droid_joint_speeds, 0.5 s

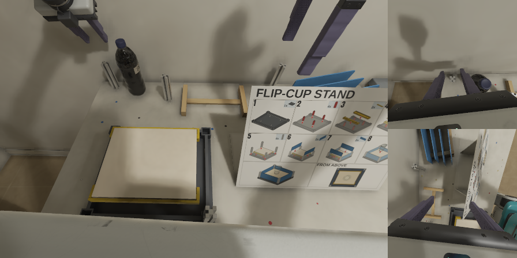R joints 115 35 -95 82 -71 102 -42, 500 -199 1117, 0 0 -100, -100 0 0, 115. L joints 107 41 -114 66 -91 58 -145, 705 366 1018, 51 8 -85, 15 -99 -1, 50. Torso joints 374. Base. Head 3 56. Camera 141 4 1331, 56 3 -83, 5 -100 0

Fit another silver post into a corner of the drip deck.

[0.00, 0.00, 0.00, 0.00, 0.00, 0.00, 0.00, 0.10, -0.15, -0.01, -0.03, -0.02, -0.07, -0.15, 0.05, 0.61, 0.000, 0.000, 0.000, 0.000, 0.00, 0.00]
